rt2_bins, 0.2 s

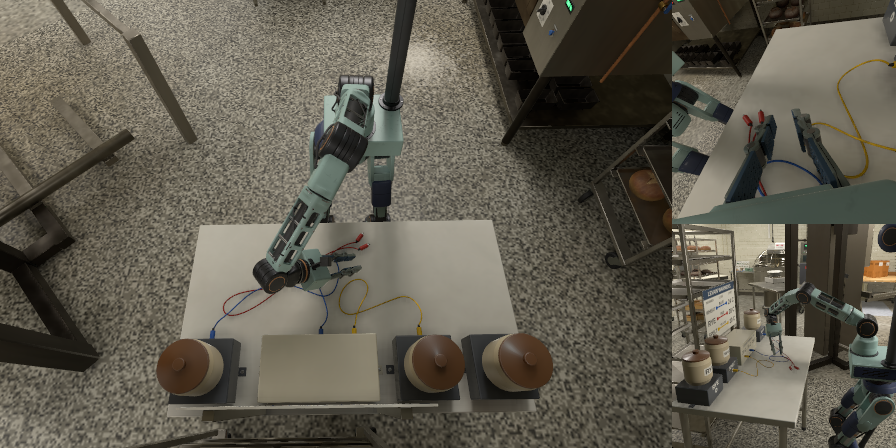R 513 -24 90, -32 73 -61, 91 41 0, 29. Base. Camera 883 -57 1092, -45 -1 -89, 1 100 -2

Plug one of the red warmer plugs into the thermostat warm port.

0 118 127 126 127 127 157 202 128 128 128
